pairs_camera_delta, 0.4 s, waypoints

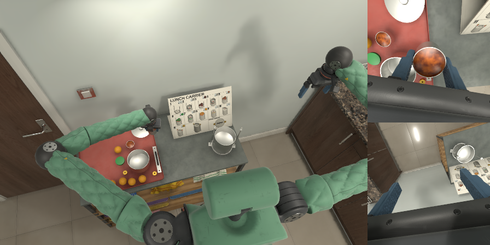R 565 -130 1159, -3 50 86, -97 18 -14, 110. L -188 40 1581, -2 38 93, 100 5 1, 51. Base. Camera 1611, 3 -51 -86

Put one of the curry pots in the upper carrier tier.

R: position x=+0 y=+0 z=+1 | L: position x=+146 y=-37 z=-42 rotation rx=-0.1 ry=+0.2 rz=+0.5 grip=-2 | base forward=+0 left=+0 turn_left=+0.0
